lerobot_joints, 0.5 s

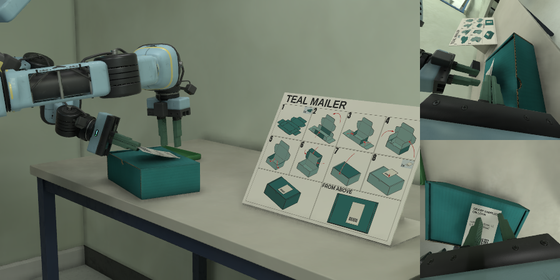R joints 127 6 -94 60 94 -88 22, 624 -28 902, 5 -1 -100, 52 -85 3, 34. L joints 123 35 -116 124 -11 -44 24, 531 -2 895, 69 -67 -28, -33 6 -94, 0. Torso joints 345. Base. Camera -46 -1662 1235, 43 89 -18, 90 -44 -1
{"right_j1.pos": 127.1, "right_j2.pos": 5.9, "right_j3.pos": -94.4, "right_j4.pos": 59.8, "right_j5.pos": 94.3, "right_j6.pos": -88.1, "right_j7.pos": 22.2, "right_grip.pos": 31, "left_j1.pos": 122.6, "left_j2.pos": 35.2, "left_j3.pos": -115.5, "left_j4.pos": 123.5, "left_j5.pos": -11.5, "left_j6.pos": -44.0, "left_j7.pos": 24.4, "left_grip.pos": 0, "t1.pos": 345.4, "forward.pos": 0.0, "left.pos": 0.0, "turn_left.pos": 0.0}

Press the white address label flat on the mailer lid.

{"right_j1.pos": 126.2, "right_j2.pos": 4.8, "right_j3.pos": -94.5, "right_j4.pos": 59.0, "right_j5.pos": 93.4, "right_j6.pos": -86.8, "right_j7.pos": 27.1, "right_grip.pos": 31, "left_j1.pos": 121.9, "left_j2.pos": 35.1, "left_j3.pos": -115.7, "left_j4.pos": 123.6, "left_j5.pos": -10.8, "left_j6.pos": -44.1, "left_j7.pos": 24.7, "left_grip.pos": 0, "t1.pos": 345.4, "forward.pos": 0.0, "left.pos": 0.0, "turn_left.pos": 0.0}
